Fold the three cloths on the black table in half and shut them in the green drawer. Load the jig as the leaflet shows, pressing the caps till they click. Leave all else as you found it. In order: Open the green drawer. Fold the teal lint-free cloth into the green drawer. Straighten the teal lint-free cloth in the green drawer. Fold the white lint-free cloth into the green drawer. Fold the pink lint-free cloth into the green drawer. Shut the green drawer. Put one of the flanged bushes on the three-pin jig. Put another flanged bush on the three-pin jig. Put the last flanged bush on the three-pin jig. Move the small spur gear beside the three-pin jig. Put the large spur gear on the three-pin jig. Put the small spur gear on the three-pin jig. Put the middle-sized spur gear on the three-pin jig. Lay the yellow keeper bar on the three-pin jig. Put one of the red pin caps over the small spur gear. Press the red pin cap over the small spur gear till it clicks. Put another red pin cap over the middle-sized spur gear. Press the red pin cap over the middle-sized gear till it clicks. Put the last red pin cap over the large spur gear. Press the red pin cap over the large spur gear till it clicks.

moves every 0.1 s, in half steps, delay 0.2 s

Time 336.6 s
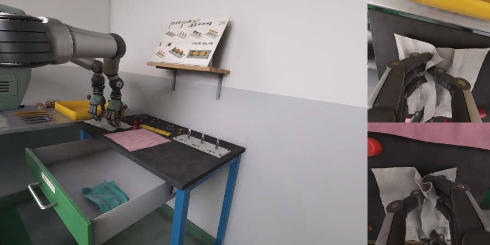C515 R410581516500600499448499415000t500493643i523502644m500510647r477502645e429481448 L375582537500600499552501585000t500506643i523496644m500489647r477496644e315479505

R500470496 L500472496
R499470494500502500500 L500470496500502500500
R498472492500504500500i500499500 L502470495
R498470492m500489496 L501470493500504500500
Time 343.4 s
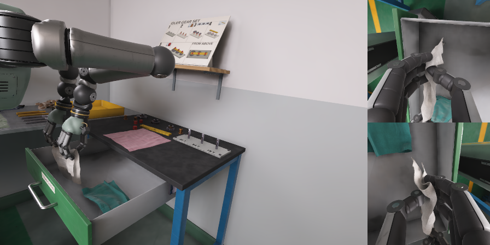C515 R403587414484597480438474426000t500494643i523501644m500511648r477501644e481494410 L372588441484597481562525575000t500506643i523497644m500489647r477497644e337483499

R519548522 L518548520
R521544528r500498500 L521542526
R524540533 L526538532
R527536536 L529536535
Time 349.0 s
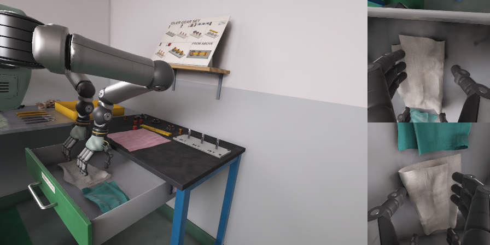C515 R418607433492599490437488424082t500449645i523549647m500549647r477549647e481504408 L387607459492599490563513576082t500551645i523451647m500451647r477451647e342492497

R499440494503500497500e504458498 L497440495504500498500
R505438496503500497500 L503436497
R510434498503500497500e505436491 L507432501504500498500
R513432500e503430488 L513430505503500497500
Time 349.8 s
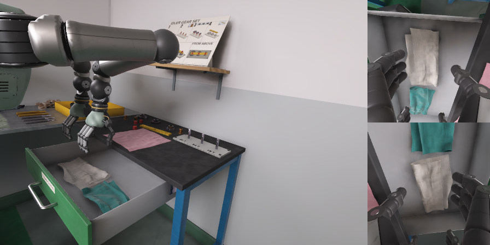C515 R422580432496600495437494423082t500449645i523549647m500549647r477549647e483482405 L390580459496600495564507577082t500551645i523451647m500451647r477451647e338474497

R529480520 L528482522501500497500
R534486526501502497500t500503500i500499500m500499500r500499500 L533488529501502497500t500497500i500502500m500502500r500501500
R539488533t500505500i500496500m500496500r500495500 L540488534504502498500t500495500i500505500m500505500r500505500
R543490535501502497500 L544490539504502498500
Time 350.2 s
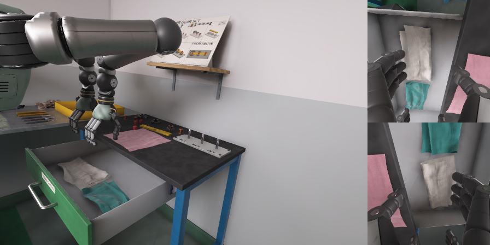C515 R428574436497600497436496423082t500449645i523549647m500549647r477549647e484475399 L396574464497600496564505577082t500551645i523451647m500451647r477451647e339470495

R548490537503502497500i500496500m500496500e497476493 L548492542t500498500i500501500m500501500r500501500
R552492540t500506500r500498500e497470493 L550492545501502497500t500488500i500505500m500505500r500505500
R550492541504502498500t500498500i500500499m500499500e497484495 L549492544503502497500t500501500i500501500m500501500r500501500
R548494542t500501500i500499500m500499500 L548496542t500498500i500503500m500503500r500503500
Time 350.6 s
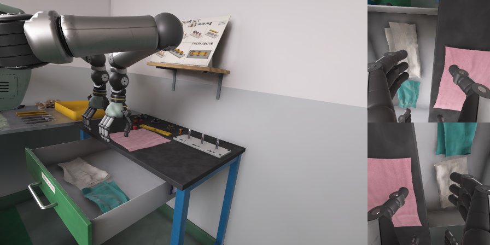C515 R439572444499600498435498424074t500453645i523545647m500545647r477545647e485472397 L406572473498600498565503576074t500547645i523455647m500455647r477455647e343469493

R546498538501502497500t500509499i500494499m500494499r500494499 L544498539502502499500t500503500i500499500m500499500r500499500
R543500535t500501500i500499500m500499500r500500499 L541502541
R539504537t500499500r500501500 L540506539501500497500i500499500r500499500
R540510539502500499500 L539510537
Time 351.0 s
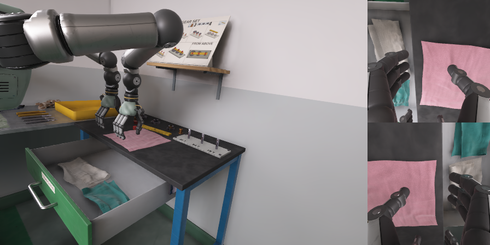C515 R450572453500600499434499425067t500457645i523542646m500542646r477542646e485470396 L417572482498600499566502575070t500544645i523457647m500457647r477457647e349470489

R540514539 L538514540
R537516538i500501500m500501500 L538518540
R534518535 L534518535
R529518530 L528518531
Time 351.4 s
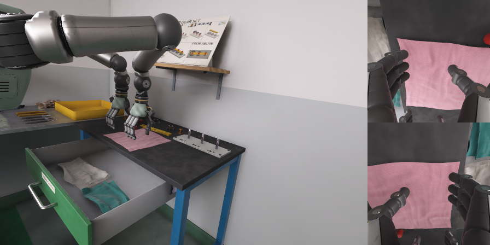C515 R459574462500600500434500425071t500455645i523543647m500543647r477544647e484472399 L426575491499600499566501575071t500545645i523456647m500456647r477456647e357473485

R522514523 L520514524
R511510515 L513508514
R503504507 L505502506
hold
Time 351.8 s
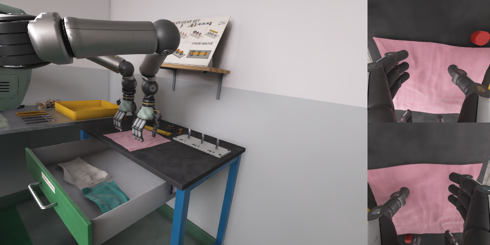C515 R465578468500600499434500425071t500455645i523544647m500544647r477544647e483475403 L432579497499600499566501575071t500545645i523456647m500456647r477456647e364479480

hold
hold
hold
hold
R499500498 L497502499
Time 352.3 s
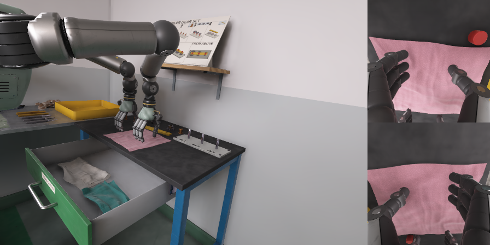C515 R466579469500600500434500425071t500455645i523544647m500544647r477544647e482476404 L433579498499600500566501575071t500545645i523456647m500456647r477456647e365480478

R499504498 L497506499
R499510498 L496510500
R499516498 L496514500
R499516498498502501500 L496516500
R499514498 L497514497
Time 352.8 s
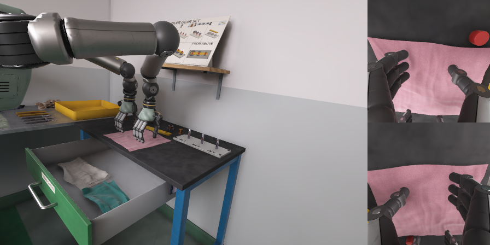C515 R466580469500600500434500425071t500455645i523544647m500544647r477544647e483476404 L433581498499600500566501575071t500545645i523456647m500456647r477456647e365481478

R499512498 L497510497
R497508499 L497508497
R497502499
hold
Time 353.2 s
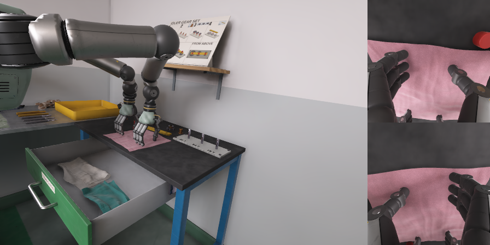C515 R466584468500600499433499425071t500455645i523544647m500544647r477544647e483479405 L433584499499600500566501575071t500545645i523456647m500456647r477456647e366483478

hold
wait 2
L495496498
hold
L496498500
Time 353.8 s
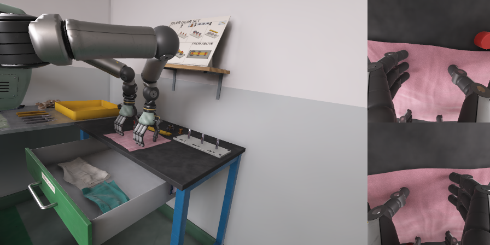C515 R466585468500600499433499425071t500455645i523544647m500544647r477544647e483479405 L433585498499600500566501575071t500545645i523456647m500456647r477456647e366484478

hold
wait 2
R497500499 L497500497
R497502499 L497502497
R497504499 L497504499
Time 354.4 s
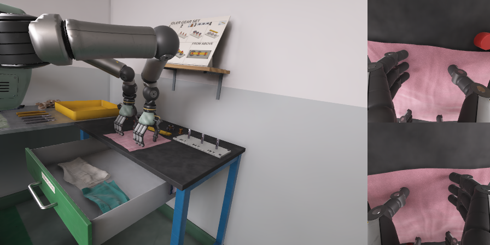C515 R466585468500600499433499425071t500455645i523544647m500544647r477544647e483479405 L433585499499600500566501575071t500545645i523456647m500456647r477456647e366484479

R497504499 L496504500
R497504499 L496504500
R497504499 L497504499
hold
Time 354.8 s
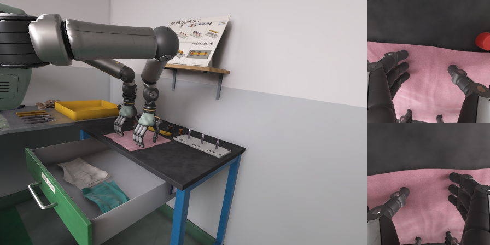C515 R466586468500600499433499425071t500455645i523544647m500544647r477544647e483479405 L433586498499600500566501575071t500545645i523456647m500456647r477456647e366484479

Lt500501500
hold
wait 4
Rt500503500i500496500m500497500r500496500 L497504499498500501500t500497500i500503500m500503500r500503500
Rt500507500i500493500m500493500r500493500 Lt500493500i500507500m500507500r500507500
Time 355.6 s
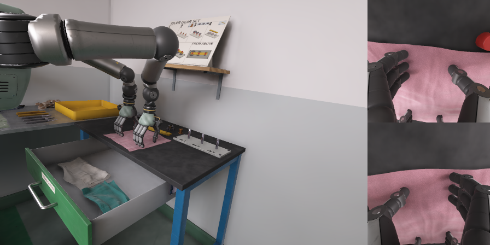C515 R466586469500600499433499425072t500455645i523544646m500544647r477544647e482480405 L433586498499600499566501575071t500545645i523456647m500456647r477456647e366485478

R497502499t500510500i500489500m500490500r500490500 Lt500490500i500510500m500510500r500510500
Rt500512500i500488500m500488500r500488500 Lt500488500i500512500m500512500r500512500
Rt500512500i500488500m500488500r500488500 Lt500501500i500512500m500512500r500512500
Rt500512500i500488500m500488500r500488500 Lt500502500i500512500m500512500r500512500
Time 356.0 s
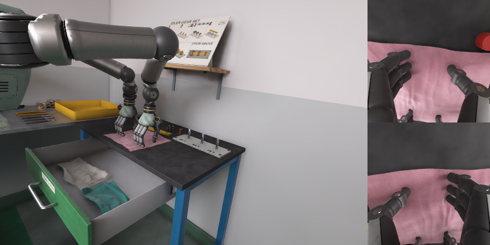C515 R466586469500600499433499425063t500458645i523538647m500538647r477538647e482480405 L433586499499600499566501575062t500542645i523461647m500463647r477461647e366485478

Rt500500499i500488500m500488500r500488500 L495504498i500513500m500512500r500512500
Ri500488500m500487500r500488500 Li500513500m500512500r500513500
Ri500488500m500494500r500495500 L498502501i500512500m500506500r500513500
R500504500t500498500i500494500m500494500r500494500 L498504501i500501499m500506500r500506500
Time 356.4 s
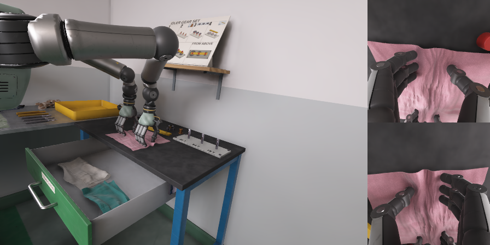C515 R466585469500600499433499425045t500464645i523528647m500526647r477524647e482480405 L433586498499600498566502575050t500543645i523472647m500475647r477472647e366485478

Rt500506500i500496499m500496499r500497499 Lr500505500
Rt500518497i500490497m500491497r500492497 Lt500488499i500508498m500506498r500506498
Rt500529492i500484495m500486495r500487495 Lt500477496i500515496m500511496r500512496
Rt500530490i500481494m500485495r500485495 Lt500467492i500519495m500515494r500517494
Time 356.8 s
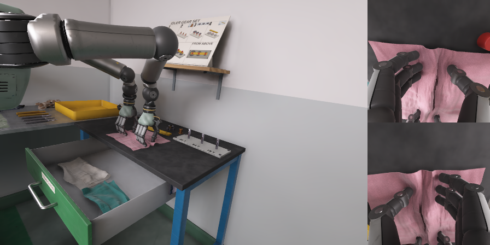C515 R466585468499600498433498425039t500463645i523526647m500520647r477518646e482480405 L432586498499600498566502575044t500543645i523475647m500482647r477479647e367485478

Rt500524491i500484495m500487496r500487496 Lt500470491i500517495m500514495r500516494
Rt500515494i500487497m500489497r500489497 Lt500477492i500514496m500513496r500514496
R497498497t500508498m500491498r500492499 Lt500486495i500512498m500511498r500512498
R497500499t500505500i500496501m500491499r500496501 L496500500t500491497
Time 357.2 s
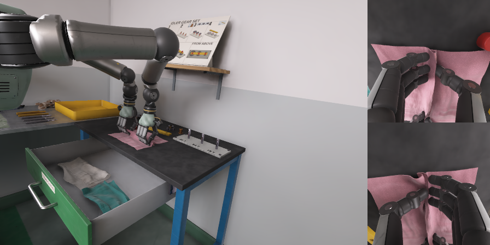C515 R467586469500600499433499425000t500490638i523507642m500507643r477503641e482480405 L433586499499600499566502575001t500515639i523494642m500496642r477495642e366485478

R497502499t500501501i500500502m500493499r500499502 Lt500495499i500504501m500511498r500504501
Rt500498503i500503503m500495500r500501502 Lt500499501i500500502m500509498r500501501
Rt500496503r500501502 Lt500502502i500498503m500507499r500499502
Rt500495503i500503502m500496500r500501502 Lt500504503i500497503m500506500r500499502
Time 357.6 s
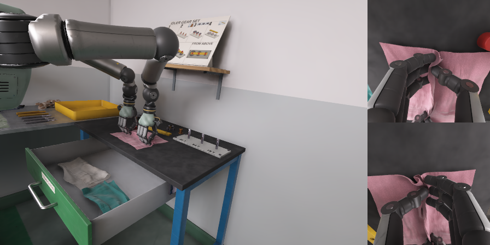C515 R466586469500600499433499425000t500490640i523502643m500506645r477500643e482480405 L433586498499600499566502575000t500513640i523502642m500496645r477502642e366485478

Rt500495503i500502502r500501502 Lt500505503m500505500r500498502
R500504500m500498501 Lt500505503
Rt500496502 Li500499501m500504500r500500501
R500504500500500500500 Lt500503501m500503500r500500501
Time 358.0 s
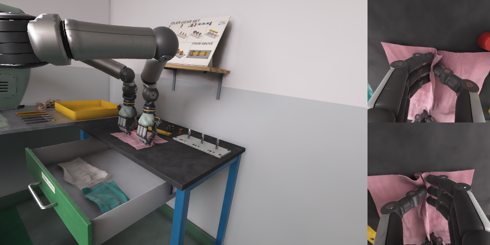C515 R466586468500600499434499425001t500486643i523505645m500504646r477501645e482480405 L432586498499600498566502575002t500518643i523500645m500498646r477500645e366485478

Ri500501501 Lt500503501
Rt500498501i500500501m500498500 Lt500501500i500501500
Rt500501500i500499500m500497500r500498500 Lt500498500i500503500m500505499r500502500
Rt500505499i500497499m500495499r500496499 Lt500494498i500504499m500507498r500504499
Rt500506498i500496499m500494498 Lt500493497i500504498r500505498
R501506502t500506498m500494498r500496499 Lt500493497i500504498m500507497
Rt500506498i500497499m500493498r500497499 Lt500494498i500503499
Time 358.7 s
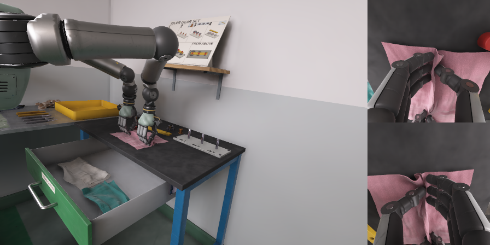C515 R466586468499600499434499425000t500486643i523504645m500504646r477500646e483480405 L432586498499600498566502575002t500518644i523501645m500499647r477501646e366485478

hold
Rt500506498
Ri500499500r500498499
Rm500492498
Ri500499500
hold
R501502502t500507497 L499502503
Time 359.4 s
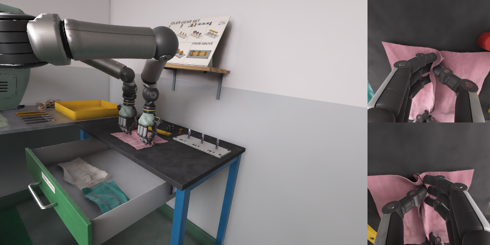C515 R466586468499600499434499425000t500487643i523500644m500504647r477497645e482480405 L432586498499600498566502575000t500516643i523504644m500498647r477504645e367485478

R501496502i500499500r500498499 L498496501
R501486502 L498486501
R498476501m500491497 L497476499
R496470500r500498499 L497470497
R495470498 L496470495
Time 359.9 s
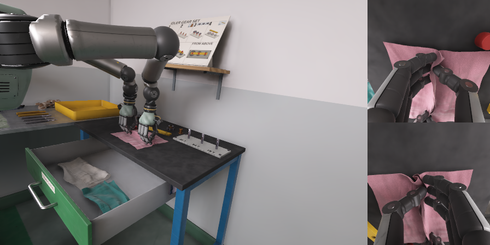C515 R467584469499600499434499425000t500487643i523499644m500504647r477497645e483479405 L433584499499600498566502575000t500516643i523504644m500499647r477504645e366484478

R497474497 L496472495502500499500
R497474497500498500500i500499500 L494474496
R496474495 L493474494
R493474494 L492474493
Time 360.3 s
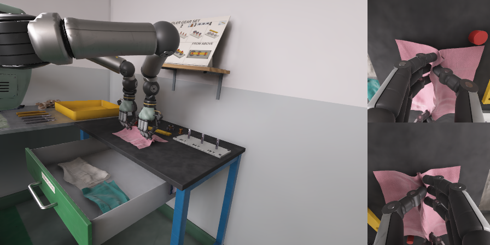C515 R466578469500600499434499425000t500487643i523499644m500504648r477496644e483476404 L433578498499600499566501575000t500516643i523505644m500499647r477504644e365480479

R492474493500498500500 L490474492500498500500
R490474493m500491496 L489476490
R492480493 L490480492
R493486494 L490486493
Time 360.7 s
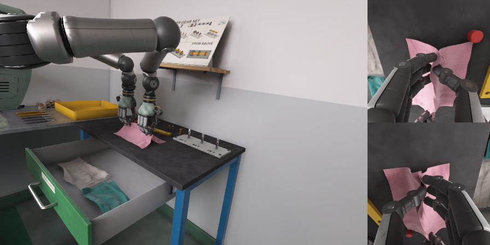C515 R465573468499600499435499424000t500487643i523498644m500504648r477496644e483474402 L432572497499600500566501576000t500516643i523505644m500499647r477504644e363476480

R497492497
hold
L497498499502500499500
R497498499 L497498499
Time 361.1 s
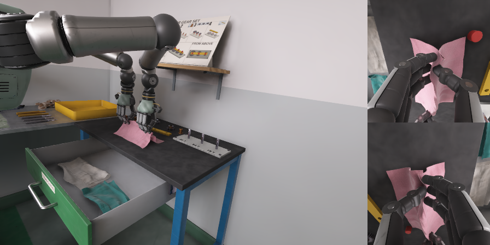C515 R464570467499600499435499424000t500487643i523498644m500504648r477496644e483472401 L431570496499600499566501576000t500516643i523505644m500499647r477504644e361474481

hold
hold
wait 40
R497492499 L497492499
R497482499 L497484497499498498500
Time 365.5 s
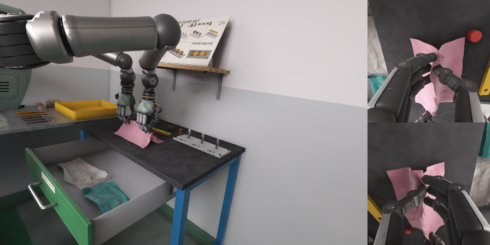C515 R464570467499600499435499424000t500487643i523498644m500504648r477496644e483472401 L431570496499600500566500576000t500516643i523505644m500499647r477504644e361473481

R497472497502498499500 L496474495
R494466496 L494466496
R493462494e493476499 L492462493500498500500
R491460495499498498500e488462499 L491460491
